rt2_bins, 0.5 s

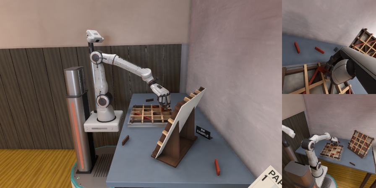R 560 -105 87, 9 -2 -100, 73 -67 8, 5, tips 22 52 177, 34 78 178, 9 78 178, -14 60 80, -31 60 73. Base. Camera 428 -1278 554, -4 96 -29, 100 3 -3

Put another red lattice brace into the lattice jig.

0 135 108 118 128 129 120 255 128 128 128 128 128 128 128 128 128 128 128 128 128 128 128 128 128 128
